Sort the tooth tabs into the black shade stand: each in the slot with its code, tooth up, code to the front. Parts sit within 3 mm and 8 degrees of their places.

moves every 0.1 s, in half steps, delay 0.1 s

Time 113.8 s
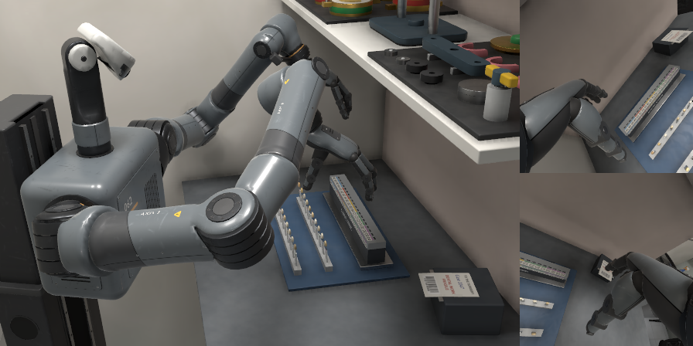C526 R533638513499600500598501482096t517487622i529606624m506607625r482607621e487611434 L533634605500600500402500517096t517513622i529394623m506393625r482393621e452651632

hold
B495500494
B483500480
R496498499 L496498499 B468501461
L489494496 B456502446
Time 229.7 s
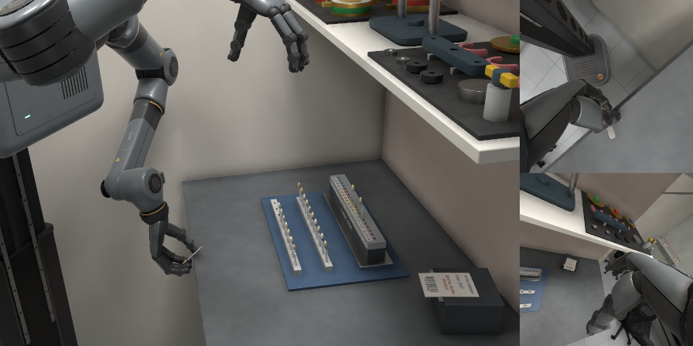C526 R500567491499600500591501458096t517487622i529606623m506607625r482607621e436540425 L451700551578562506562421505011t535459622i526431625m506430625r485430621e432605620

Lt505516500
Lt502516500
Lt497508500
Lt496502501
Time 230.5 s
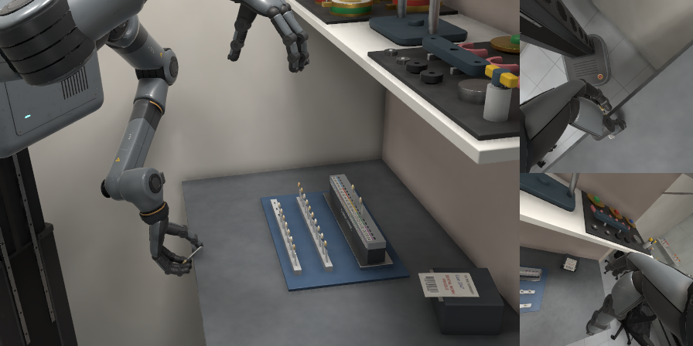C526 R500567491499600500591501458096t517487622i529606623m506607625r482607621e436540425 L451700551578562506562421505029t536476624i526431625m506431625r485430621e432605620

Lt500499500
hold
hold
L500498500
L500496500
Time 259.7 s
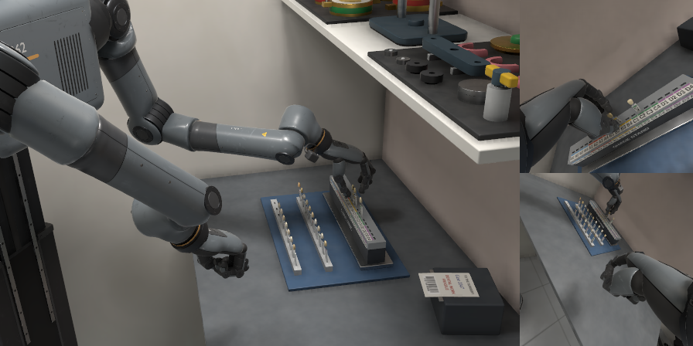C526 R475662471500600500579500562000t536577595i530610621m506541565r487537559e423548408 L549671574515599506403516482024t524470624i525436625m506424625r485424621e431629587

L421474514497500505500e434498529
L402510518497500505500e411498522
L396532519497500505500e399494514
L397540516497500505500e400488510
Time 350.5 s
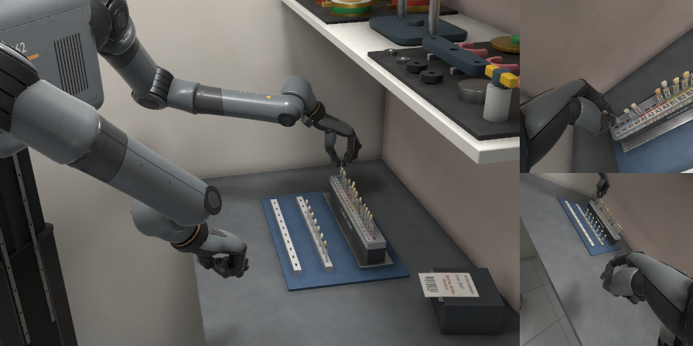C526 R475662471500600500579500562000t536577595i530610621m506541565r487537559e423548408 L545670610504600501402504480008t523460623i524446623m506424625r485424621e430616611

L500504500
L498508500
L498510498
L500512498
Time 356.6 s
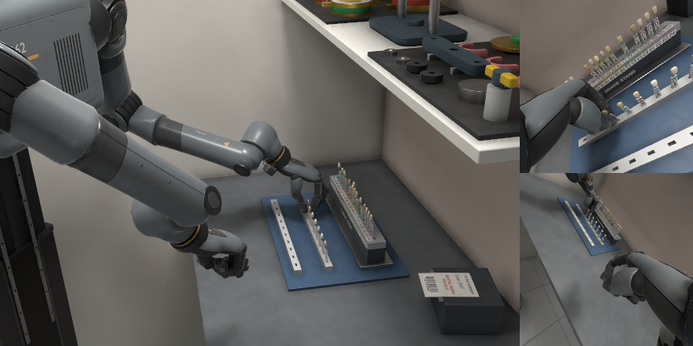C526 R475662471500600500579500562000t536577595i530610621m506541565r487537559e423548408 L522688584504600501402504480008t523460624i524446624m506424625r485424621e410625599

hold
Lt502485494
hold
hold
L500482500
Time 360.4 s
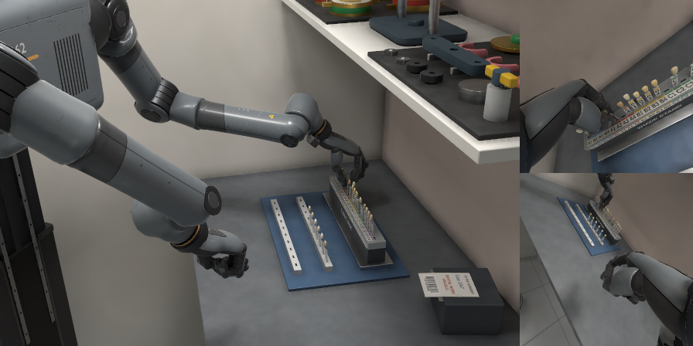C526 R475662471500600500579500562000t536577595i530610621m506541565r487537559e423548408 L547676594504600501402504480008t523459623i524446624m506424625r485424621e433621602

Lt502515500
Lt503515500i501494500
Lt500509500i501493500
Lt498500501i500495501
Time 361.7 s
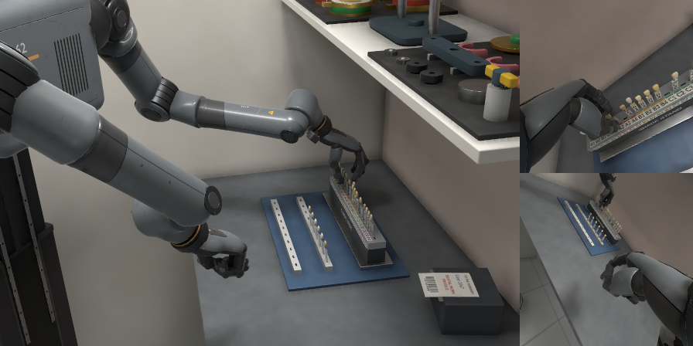C526 R475662471500600500579500562000t536577595i530610621m506541565r487537559e423548408 L547672594504600501402504480025t524471624i525435624m506424625r485424621e432621603

L443474458e453502509
L426516445
L424546444
L431558449
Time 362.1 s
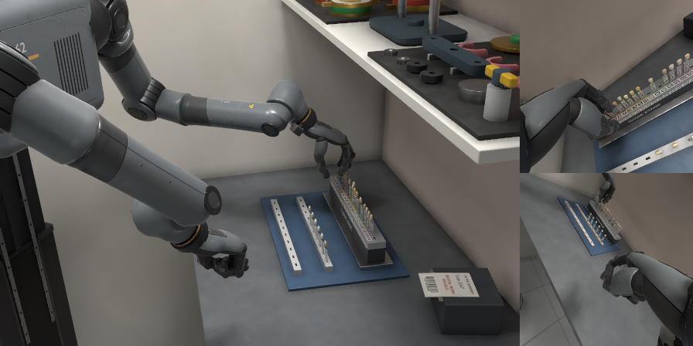C526 R475662471500600500579500562000t536577595i530610621m506541565r487537559e423548408 L535666586504600501402504480025t524471624i525435624m506424625r485424621e423621605

L449550461
L466534474
L483518487498500500500
hold
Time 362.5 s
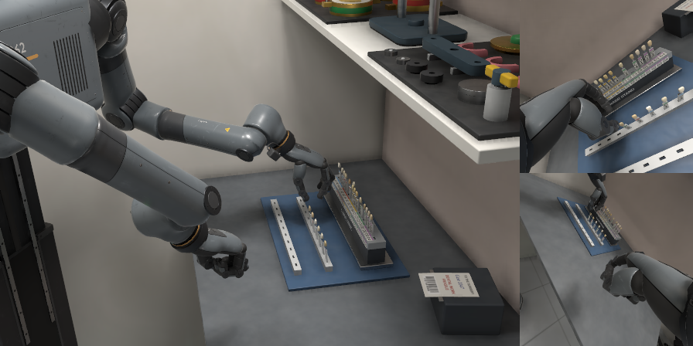C526 R475662471500600500579500562000t536577595i530610621m506541565r487537559e423548408 L524676577504600501402504480025t524471624i525435624m506424625r485424621e413625600

hold
hold
L500512500
L498524500
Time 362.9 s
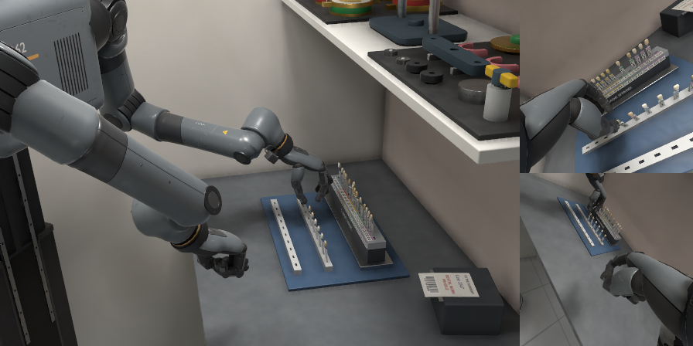C526 R475662471500600500579500562000t536577595i530610621m506541565r487537559e423548408 L523677576504600501402504480025t524471624i525435624m506424625r485424621e412625600

L498536500
L500542500
L500538500
L500528500
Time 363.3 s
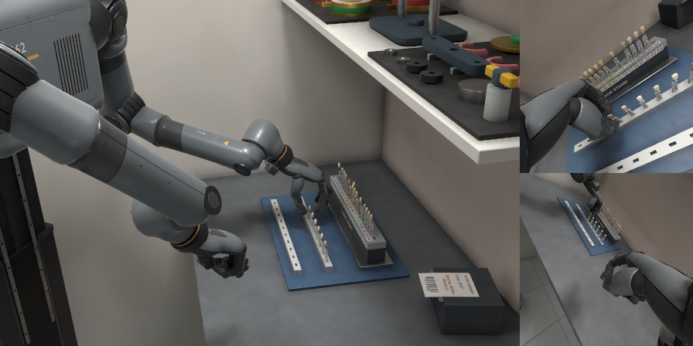C526 R475662471500600500579500562000t536577595i530610621m506541565r487537559e423548408 L523685576504600501402504480025t524471624i525435624m506424625r485424621e412626598

L500516498
hold
hold
hold
hold
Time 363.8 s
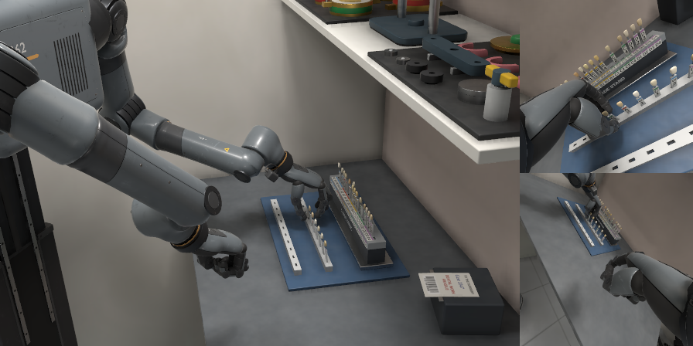C526 R475662471500600500579500562000t536577595i530610621m506541565r487537559e423548408 L523688576504600501402504480025t524471624i525435624m506424625r485424621e412626597

Lt499492500i499506500
Lt500486498i499507500
Li499508499
Li499510498
Lt500496499i499509497
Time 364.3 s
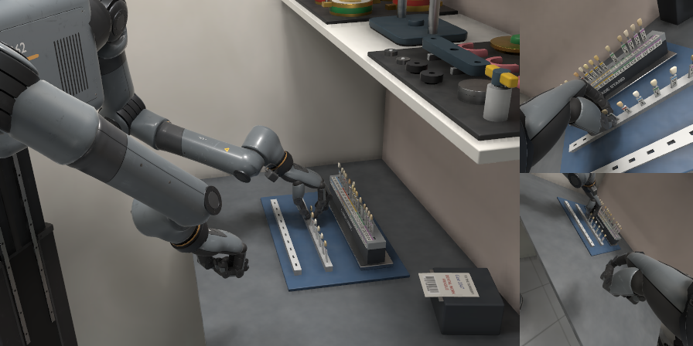C526 R475662471500600500579500562000t536577595i530610621m506541565r487537559e423548408 L523688576504600501402504480010t524460623i524442624m506424625r485424621e412626597

Lt501494499i499512496
Lt501491497i499513494
Lt502487495i499513494
Lt502486495i499513494
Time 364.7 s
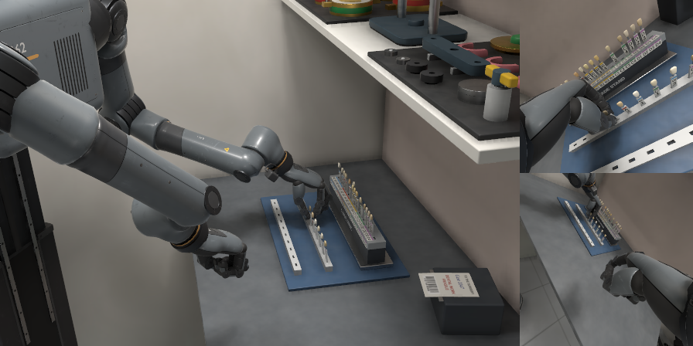C526 R475662471500600500579500562000t536577595i530610621m506541565r487537559e423548408 L523688576504600501402504480009t523460624i524446624m506424625r485424621e412626597

Lt502485494
Lt502484494
hold
L500496500
L500482500
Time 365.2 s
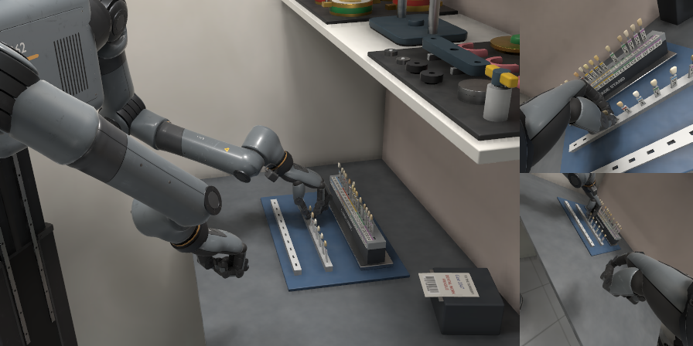C526 R475662471500600500579500562000t536577595i530610621m506541565r487537559e423548408 L523688576504600501402504480008t524459623i524446624m506424625r485424621e412626597

L500462502
L500434502
L502414498e505486525
L515412483
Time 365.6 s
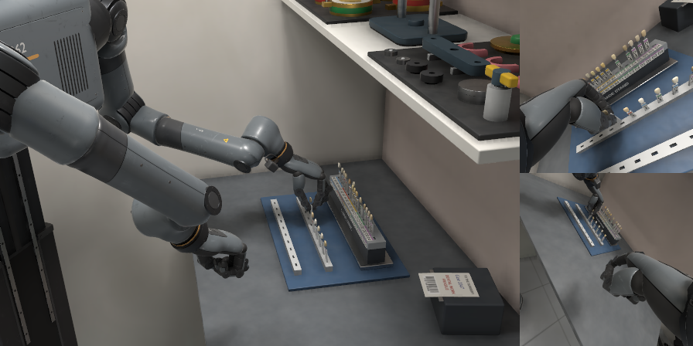C526 R475662471500600500579500562000t536577595i530610621m506541565r487537559e423548408 L523680576504600500402504480008t524459623i524446624m506424625r485424621e412625599

L530424465
L550454445
L564482430
L574496432
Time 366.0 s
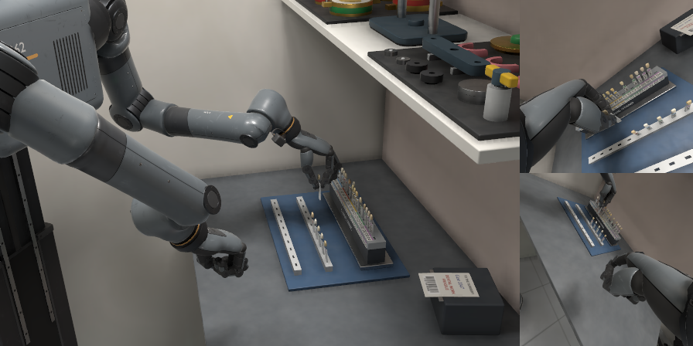C526 R475662471500600500579500562000t536577595i530610621m506541565r487537559e423548408 L529664570504600500402504480008t524459623i524446624m506424625r485424621e420625599

L576500444
L569500470
L558502493
L544512505
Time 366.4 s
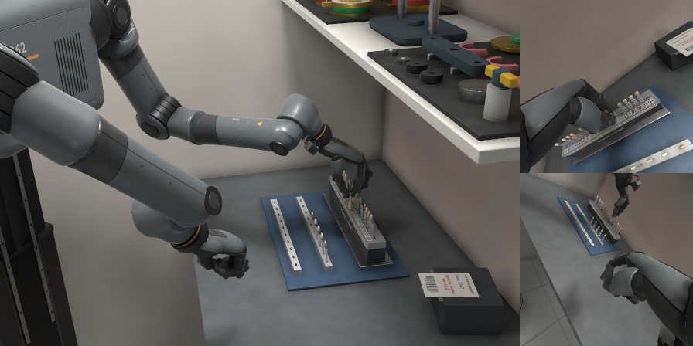C526 R475662471500600500579500561000t536577595i530610621m506541565r487537559e423548408 L545664557503600501402503480008t524459623i524446624m506424625r485424621e437626589

L530524506
L515524503
L506518501
L500510500
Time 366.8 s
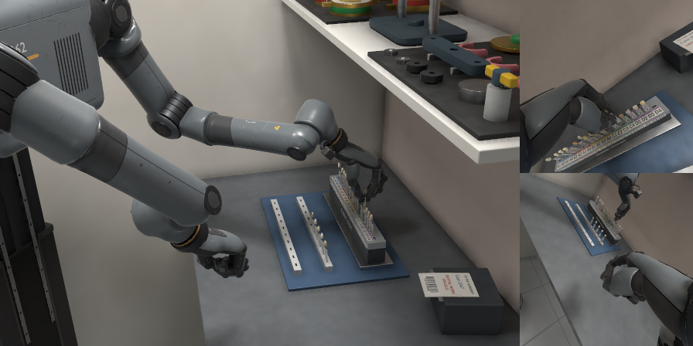C526 R475662471500600500579500562000t536577595i530610621m506541565r487537559e423548408 L552668558503600501402503480008t524459623i524446624m506424625r485424621e443625587

L498504500
hold
hold
L498502500
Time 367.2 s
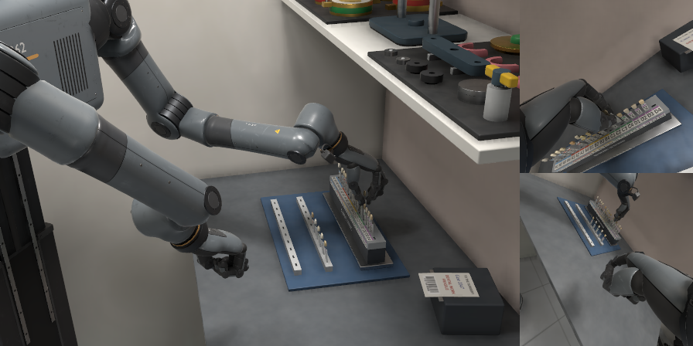C526 R475662471500600500579500562000t536577595i530610621m506541565r487537559e423548408 L552670558504600500402504480008t524459623i524446624m506424625r485424621e443625586

L498506498
L498510498e499498506
L498510500
L498510500
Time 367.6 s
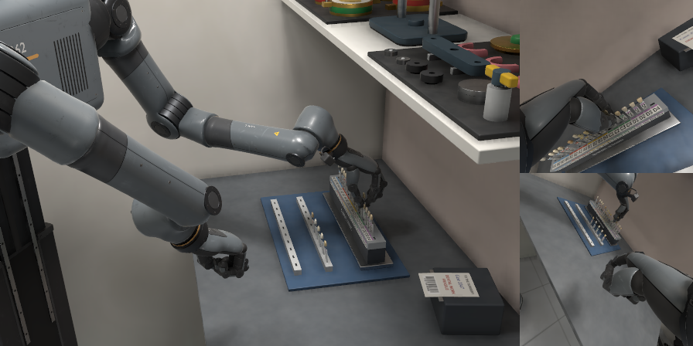C526 R475662471500600500579500562000t536577595i530610621m506541565r487537559e423548408 L552671558504600501402504480008t524459623i524446624m506424625r485424621e442625587

L498512500
L500512500
L500510500
L500510498
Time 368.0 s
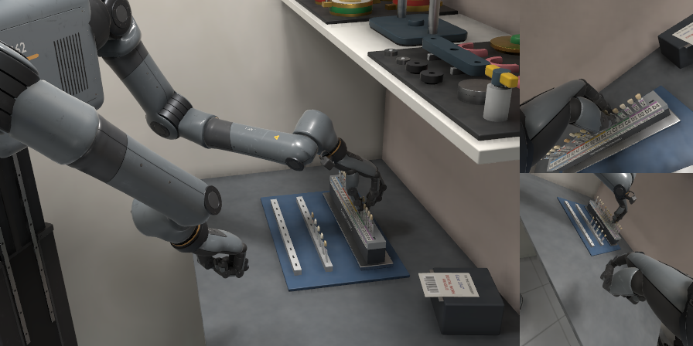C526 R475662471500600500579500562000t536577595i530610621m506541565r487537559e423548408 L552674558504600500402504480008t524459623i524446624m506424625r485424621e442625587

L500512500
L500510500
L500506500
hold
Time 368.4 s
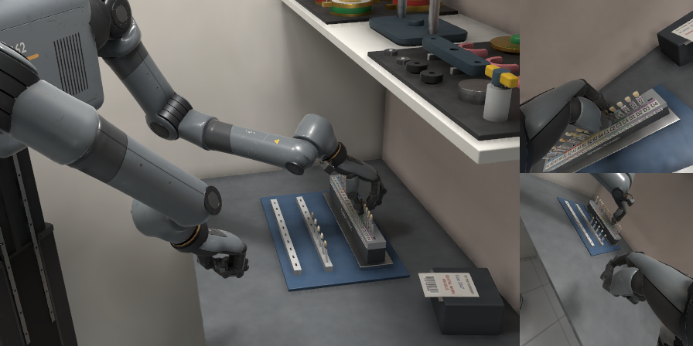C526 R475662471500600500579500562000t536577595i530610621m506541565r487537559e423548408 L552676558504600501402504480008t524459623i524446624m506424625r485424621e442626586

hold
Lt499509502i501494501
Lt500518502
Lt501516501i501494500
Lt500514500i501494500
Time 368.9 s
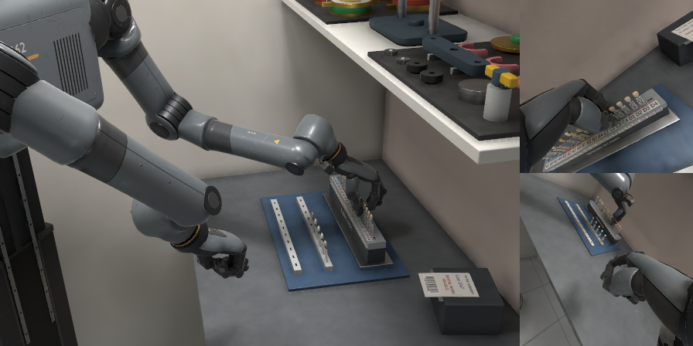C526 R475662471500600500579500562000t536577595i530610621m506541565r487537559e423548408 L552676558504600500402504480017t523466625i525442624m506424625r485424621e442626586

Lt499501499i500495500
Lt499496500
Lt500494500
Lt500496500
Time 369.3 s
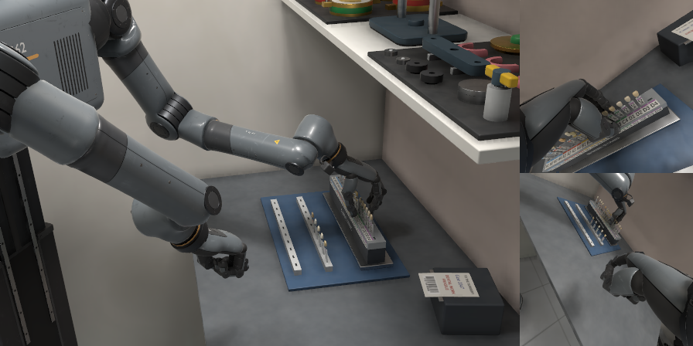C526 R475662471500600500579500562000t536577595i530610621m506541565r487537559e423548408 L552676558504600500402504480028t523475624i525436624m506424625r485424621e442626586

hold
hold
L500480500
L496458501
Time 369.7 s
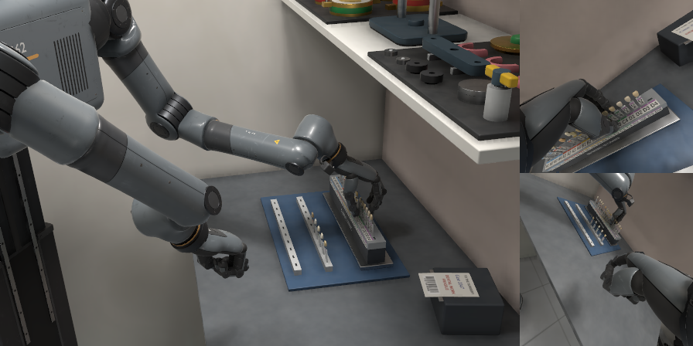C526 R475662471500600500579500562000t536577595i530610621m506541565r487537559e423548408 L552676558504600500402504480025t523471624i525435624m506424625r485424621e442626586

L479442508
L458442516
L432474526
L413516532
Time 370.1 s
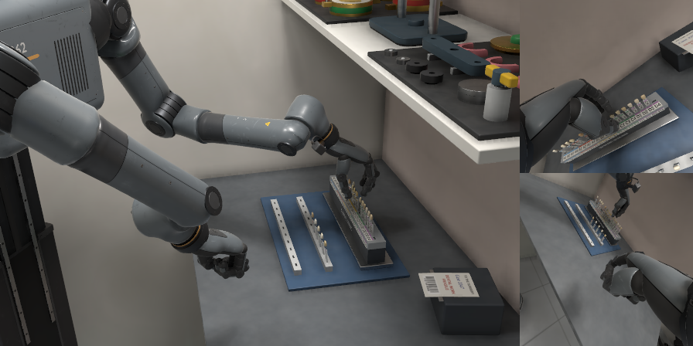C526 R475662471500600500579500562000t536577595i530610621m506541565r487537559e423548408 L546664560504600500402504480025t523471624i525435624m506424625r485424621e439626590

L411546532
L422556528e419500524
L441550520
L462534514
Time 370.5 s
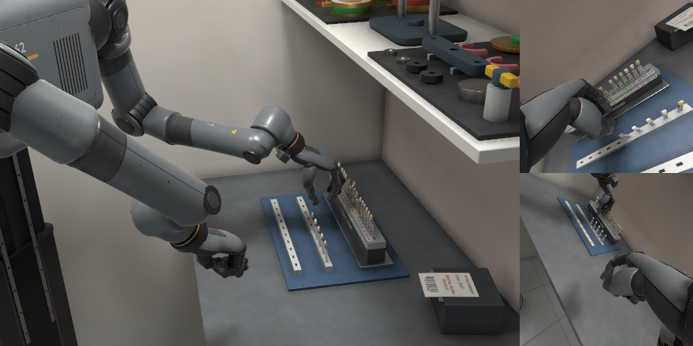C526 R475662471500600500579500562000t536577595i530610621m506541565r487537559e423548408 L528674567504600501402504480025t523471624i525435624m506424625r485424621e420627596

L481518506
hold
hold
L500500500
L500502500
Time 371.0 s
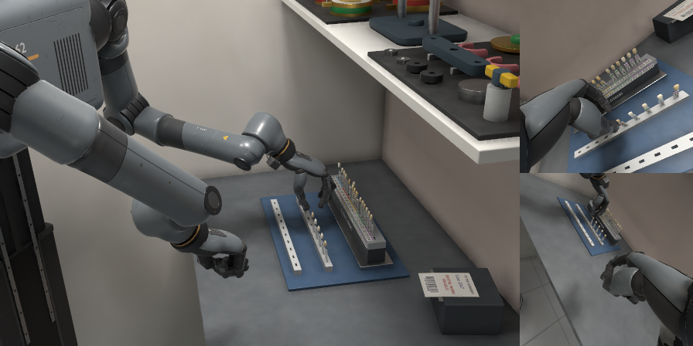C526 R475662471500600500579500562000t536577595i530610621m506541565r487537559e423548408 L524677569504600501402504480025t523471624i525435624m506424625r485424621e415626597

L500512500
L500524500
L500536500
L500542500
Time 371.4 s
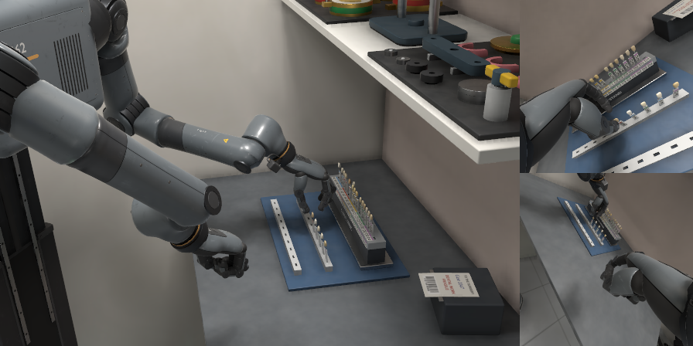C526 R475662471500600500579500562000t536577595i530610621m506541565r487537559e423548408 L524680569504600500402504480025t523471624i525435624m506424625r485424621e415627597

L500538500
L500528500
L500516500
hold
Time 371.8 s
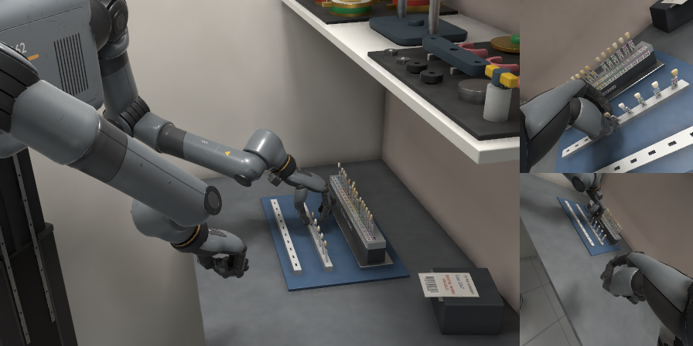C526 R475662471500600500579500562000t536577595i530610621m506541565r487537559e423548408 L524688569504600501402504480025t523471624i525435624m506424625r485424621e415628594

L498500500
hold
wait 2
Lt501486498i499507500
hold
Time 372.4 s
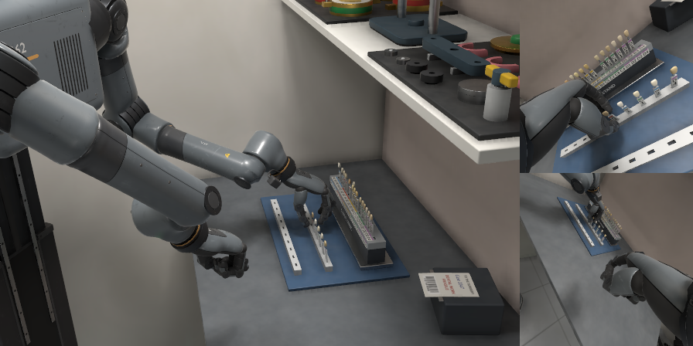C526 R475662471500600500579500562000t536577595i530610621m506541565r487537559e423548408 L524688569504600501402504480025t523471624i525435624m506424625r485424621e415628594

Li499508499
Li499509498
Lt500497499i499511497
Lt500495498i499512496
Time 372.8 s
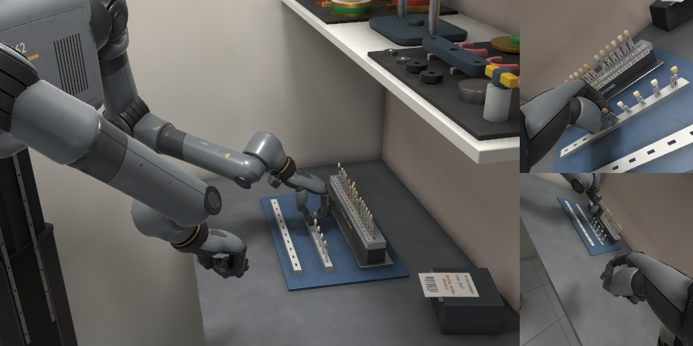C526 R475662471500600500579500562000t536577595i530610621m506541565r487537559e423548408 L524688569504600501402504480009t524459623i524443624m506424625r485424621e415628594

Lt500491496i499513494
Lt500488495i499513494
Lt501485494i499513494
Lt502481493
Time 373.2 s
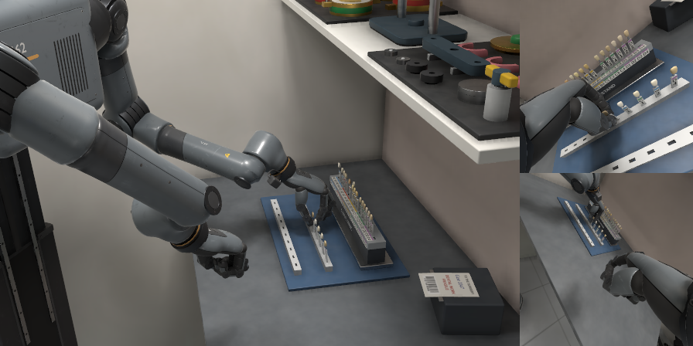C526 R475662471500600500579500562000t536577595i530610621m506541565r487537559e423548408 L524688569504600501402504480009t523461623i524447623m506424625r485424621e415628594

hold
hold
L500482500
L500462500
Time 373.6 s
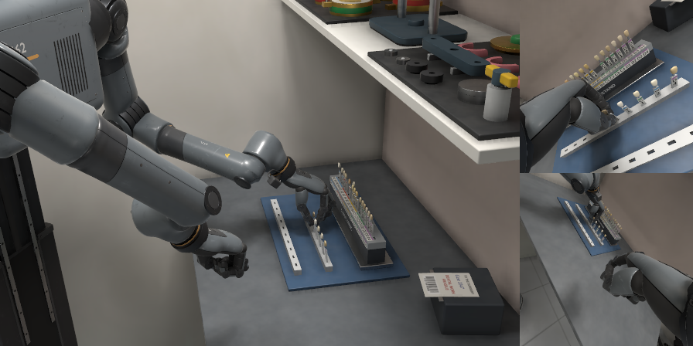C526 R475662471500600500579500562000t536577595i530610621m506541565r487537559e423548408 L524688569504600501402504480007t523458623i524445624m506424625r485424621e415628594

L500438500
L501420504e505488524
L507412515e512484530
L519422533
